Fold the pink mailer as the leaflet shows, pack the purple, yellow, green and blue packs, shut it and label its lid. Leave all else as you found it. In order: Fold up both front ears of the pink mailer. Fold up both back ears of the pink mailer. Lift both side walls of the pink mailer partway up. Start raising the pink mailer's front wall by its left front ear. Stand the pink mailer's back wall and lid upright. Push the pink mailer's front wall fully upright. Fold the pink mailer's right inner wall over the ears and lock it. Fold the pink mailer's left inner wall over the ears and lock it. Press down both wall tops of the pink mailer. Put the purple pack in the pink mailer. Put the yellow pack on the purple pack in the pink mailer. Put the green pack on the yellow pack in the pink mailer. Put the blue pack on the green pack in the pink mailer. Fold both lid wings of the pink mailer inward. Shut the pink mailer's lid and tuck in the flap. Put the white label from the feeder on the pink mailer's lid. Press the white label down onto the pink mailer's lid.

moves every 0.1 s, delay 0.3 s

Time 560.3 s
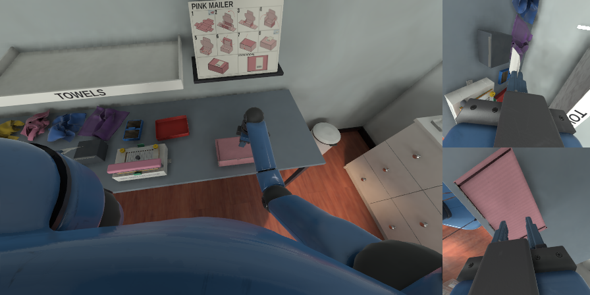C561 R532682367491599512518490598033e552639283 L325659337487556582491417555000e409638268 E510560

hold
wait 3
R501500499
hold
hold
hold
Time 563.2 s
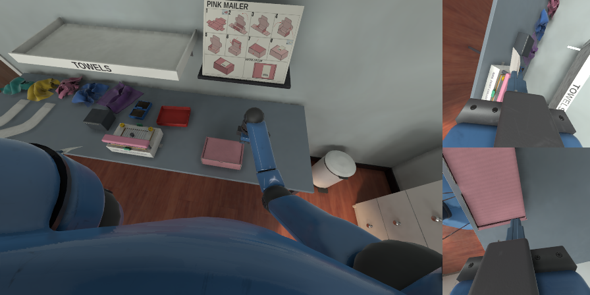C561 R532682366492599511518490598000e553639283 L326660337487556582491417555000e410638268 E510560

hold
hold
L509499503499501500500
L522498506498502500500
L538497510497502500500
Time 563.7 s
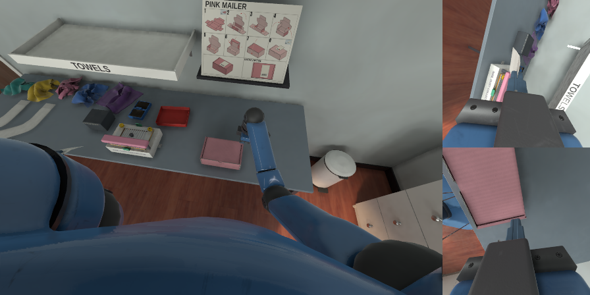C561 R532682366491599511518490598000e552639283 L325659337487556582491417555000e409638268 E510560

L550496514497503500500
L556496515496504500500
L557497515496505500500
L558498515496505499500
L558498514497504499500
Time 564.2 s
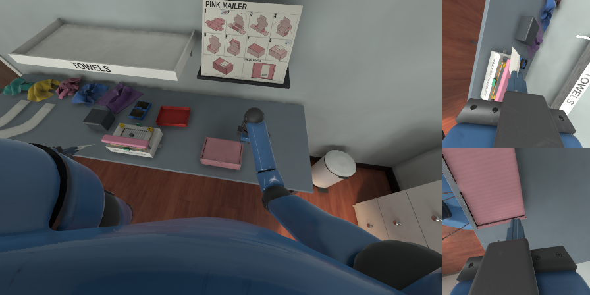C561 R532682366491599511518490598000e552639283 L343658342490560579493420560000e419643269 E510560

L558498513497504500500
L558498513497505500500
L559499512497505499500
L559500511498504499500
L559501510498504500500
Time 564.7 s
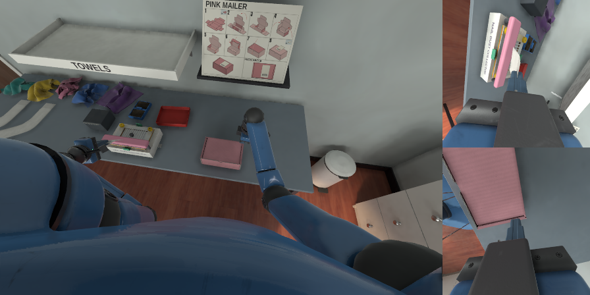C561 R532682366492599511518490598000e552639283 L376657350496566575498425566000e438649266 E510560

L559501509498504500500
L559502507499504499500
L559503506500504499500
L559503506500504499500
L559504505500504499500
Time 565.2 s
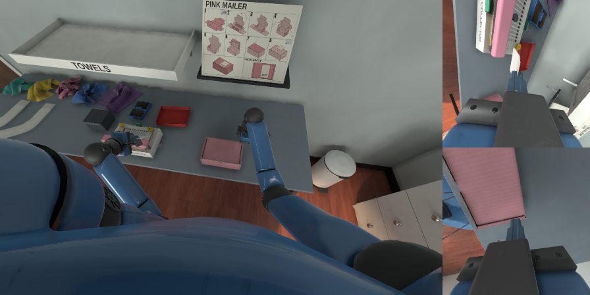C561 R532682366492599511518490598000e552639283 L409657356502569572503428569000e452651259 E510560

L559505504501503500500
L559506503502503500500
L559506502502503499500
L559507501502503499500
L559508500503502499500
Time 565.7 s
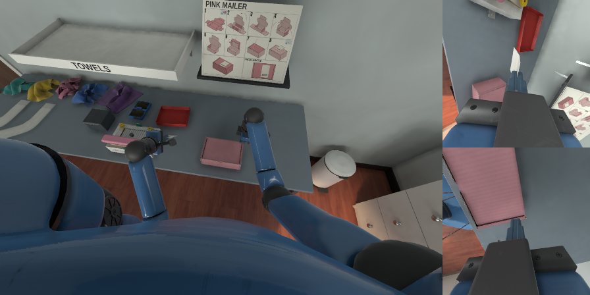C561 R532682366491599511518490598000e552639283 L442659359507569572507428569000e457650247 E510560

L559508500504502499500
L559509499504502499500
L559510498504502499500
L559510498505501499500
L557509498506501499500
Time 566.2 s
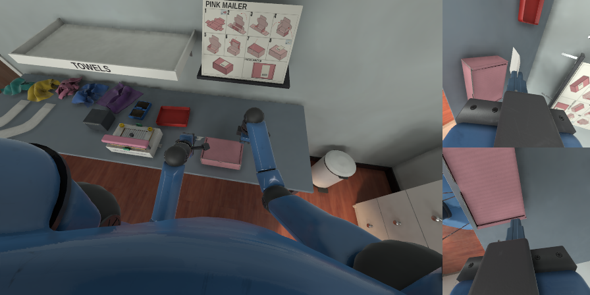C561 R532682367491599511518490598000e552639283 L475664360510565575509424564000e451649241 E510560

L551508497505501499500
L543507498504501499500
L527505499502501499500
L511502499
L503500499
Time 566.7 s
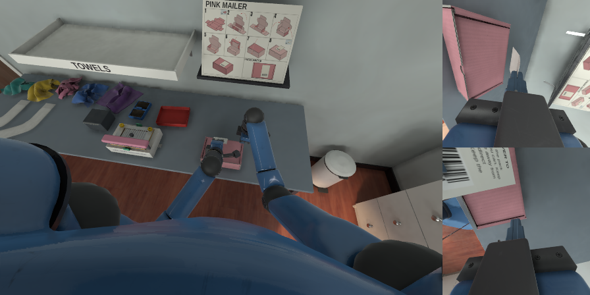C561 R532682366491599511518490598000e552639283 L505668358512557581509418556000e448650249 E510560

L500500500
hold
hold
L500509499
L500519497
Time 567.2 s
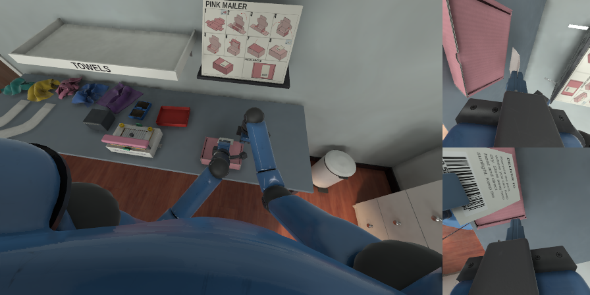C561 R532682367491599512518490598000e552639283 L510669358513556582509417556000e450650252 E510560

L499524493
R499500500 L498525488
R495500500 L497524487
R487501501 L498522489
R472504504500499500500 L499519492
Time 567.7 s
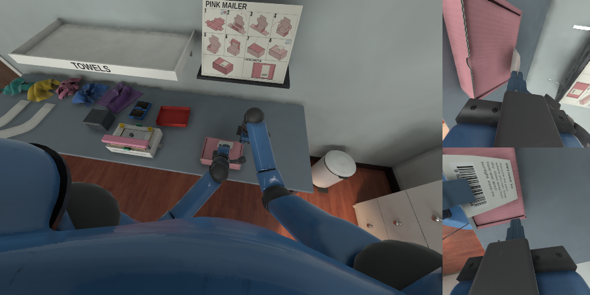C561 R532682366491599511518490598000e552639283 L510678356513556582509417556000e448650250 E510560

R459508507 L499515495
R460512506501499500500 L499509497
R470515504 L499504499
R484518502
R495517501
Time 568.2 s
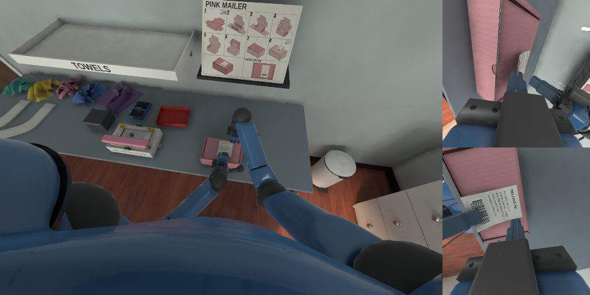C561 R518685368491599511517490598000e547637285 L509688351513556582509417556000e445650247 E510560

R501514500
R501510499 L501500500500500500513
hold
hold
hold
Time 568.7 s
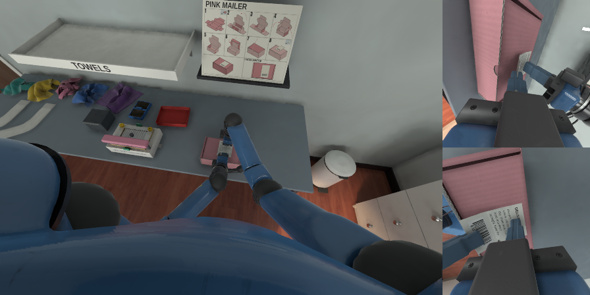C561 R512693370491599512517489598000e543635287 L509689352513556582509417555000e445650247 E510560

L500500500500500500500
hold
L500499499
L498497493
L495495486
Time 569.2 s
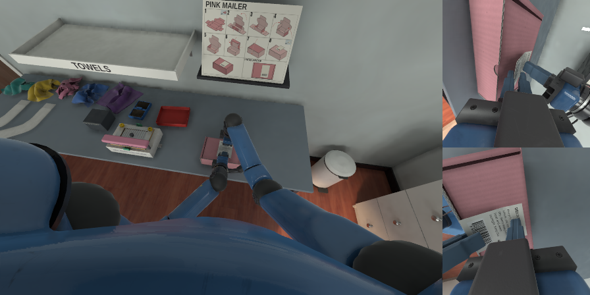C560 R512693370491599512517489598000e544635287 L509689352513556582509417555013e445650248 E510560

L487490481
R501504500 L478486481
R501500499 L467484487
R500495496 L457484494
R498492487 L453485499
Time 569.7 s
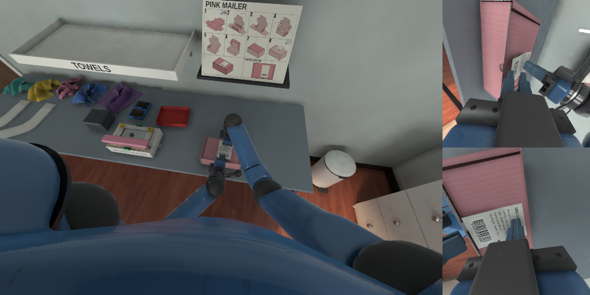C560 R512693370491599512517489598000e543635287 L505685344513556582509417555013e440649244 E510560

R497494478 L454486502
R498501478 L462489502
R498507485 L473492502
R499509493 L486496502
R499509499 L495499502
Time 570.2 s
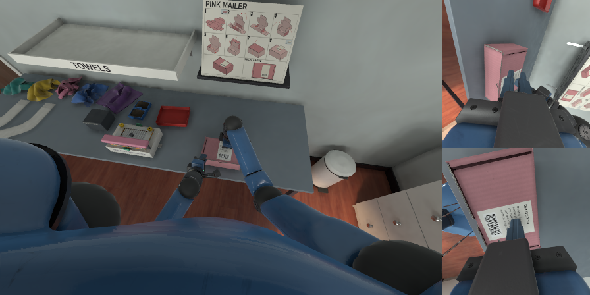C561 R511691363491599512517489598000e545638282 L482677342513556582509417556013e436643225 E510560

R500504501 L499501501
R500502500
R499497497
R498491492
R497492483
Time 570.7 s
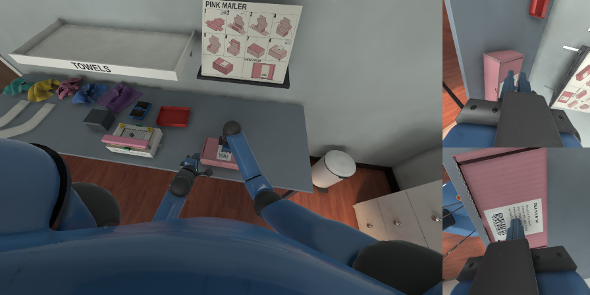C560 R511693360491599512517489598000e545640279 L476676343513556582509417555013e440642220 E510560

R497498475
R497505480
R498510491
R499510498
R500507500
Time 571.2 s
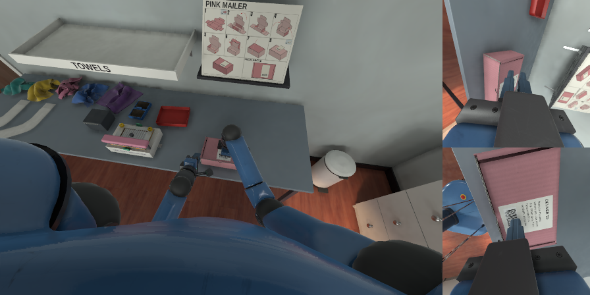C561 R509691352491599512517489598000e546643273 L476676342513556582509417555013e440642220 E510560

hold
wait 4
L500500502
hold
hold
hold
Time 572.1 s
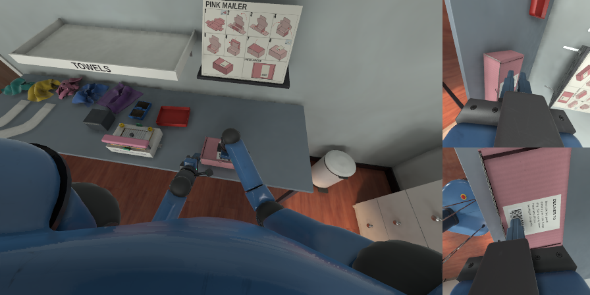C560 R509694351491599512517489598000e546644271 L476676343513556582509417555013e440642220 E510560

R500502501 L501495501500500500540
R500497501500500500540 L501488501500500500540
R500487501500500500540 L500481500500500500540
R500476500501500501540 L500476500500500500540
R500467500502500501540 L500478499500500500540
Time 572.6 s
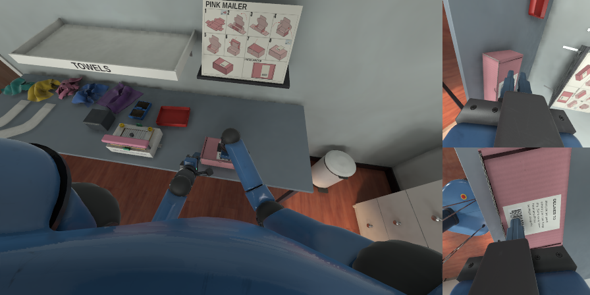C560 R509693351492599512517489598000e546644271 L476674343513556582509417555014e440642220 E510560

R500462500502500501540 L500483500500500500540
R499462501503500501540 L500490500500500500540
R499467501503500501540 L500497500500500500540
R500476501501500501530 L500500500500500500530
R500485500
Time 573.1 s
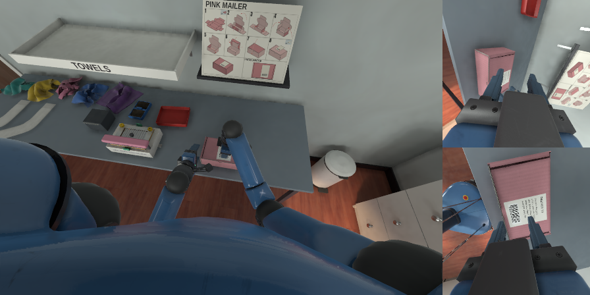C560 R509677351490598515517487598057e546643272 L476664343513556582509417555057e441642221 E510560

R500493500501500500500
hold
L500499500
R500500500
hold
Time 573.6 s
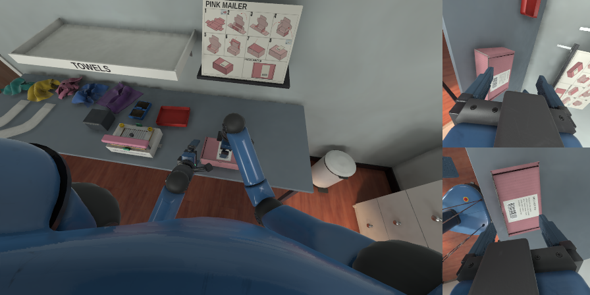C561 R509668351489598518517484597094e545642273 L476663343513556582509417555094e441642220 E510560

hold
hold
hold
R500500501 L500500499
hold
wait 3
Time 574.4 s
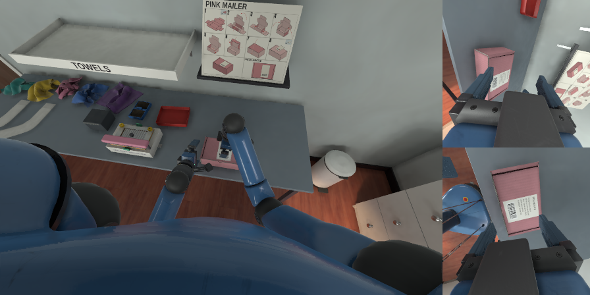C561 R509668351489598518517484597094e545642273 L476663342513556582509417555094e441642221 E510560

hold
hold
hold
hold
hold
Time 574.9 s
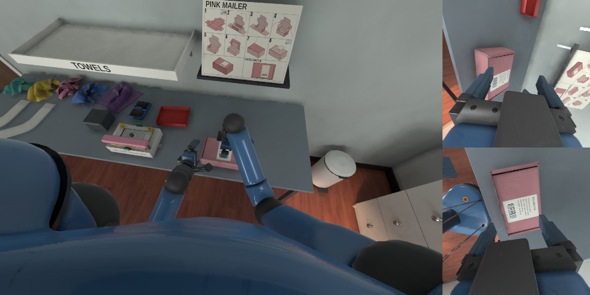C561 R509668351489598518517484597094e545642273 L476663342513556582509417555094e441642220 E510560

hold
hold
hold
hold
hold
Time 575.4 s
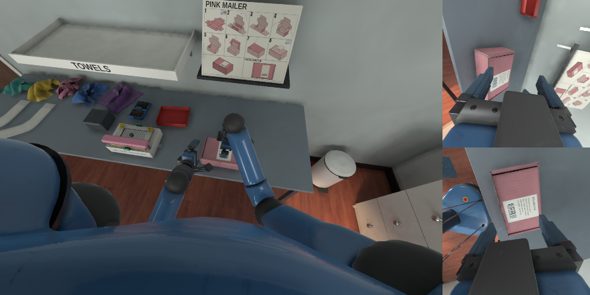C561 R509668351489598518517484597094e545642273 L476663342513556582509417555094e441642220 E510560

done
